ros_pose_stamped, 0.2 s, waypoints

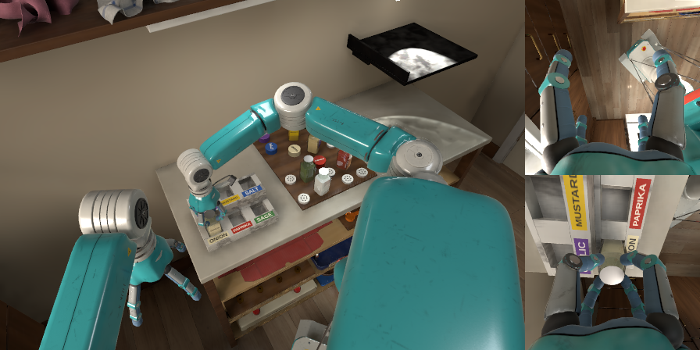R 533 -157 864, 0 -1 -100, -12 99 -1, 34, tips 0 -24 123, 23 0 123, 0 23 123, -23 0 123. L 445 126 1088, 0 0 -100, 0 -100 0, 126, tips 0 73 123, 73 0 123, 0 -73 123, -73 0 123. Base. Camera 153 285 1659, 28 -60 -75, -93 -36 -5
right_pose: {position: {x: 0.5330, y: -0.1574, z: 0.8638}, orientation: {x: 0.059, y: -0.998, z: 0.006, w: 0.001}}
right_gripper: {position: 0.0339}
right_thumb: {thumb_x: 0.0000, thumb_y: -0.0241, thumb_z: 0.1228}
right_index: {index_x: 0.0232, index_y: 0.0000, index_z: 0.1227}
right_middle: {middle_x: 0.0000, middle_y: 0.0232, middle_z: 0.1225}
right_ring: {ring_x: -0.0232, ring_y: 0.0000, ring_z: 0.1226}
left_pose: {position: {x: 0.4448, y: 0.1262, z: 1.0880}, orientation: {x: 1.000, y: 0.000, z: -0.002, w: 0.000}}
left_gripper: {position: 0.1261}
left_thumb: {thumb_x: 0.0000, thumb_y: 0.0727, thumb_z: 0.1231}
left_index: {index_x: 0.0728, index_y: 0.0000, index_z: 0.1231}
left_middle: {middle_x: 0.0000, middle_y: -0.0728, middle_z: 0.1231}
left_ring: {ring_x: -0.0728, ring_y: 0.0000, ring_z: 0.1231}
base: {forward: 0.0000, left: 0.0000, turn_left: 0.000}

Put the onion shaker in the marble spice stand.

right_pose: {position: {x: 0.5324, y: -0.1573, z: 0.8628}, orientation: {x: 0.059, y: -0.998, z: 0.006, w: 0.001}}
right_gripper: {position: 0.0353}
right_thumb: {thumb_x: 0.0000, thumb_y: -0.0241, thumb_z: 0.1227}
right_index: {index_x: 0.0232, index_y: 0.0000, index_z: 0.1226}
right_middle: {middle_x: 0.0000, middle_y: 0.0237, middle_z: 0.1225}
right_ring: {ring_x: -0.0252, ring_y: 0.0000, ring_z: 0.1227}
left_pose: {position: {x: 0.4449, y: 0.1261, z: 1.0881}, orientation: {x: 1.000, y: 0.000, z: -0.001, w: 0.000}}
base: {forward: 0.0001, left: 0.0000, turn_left: 0.000}
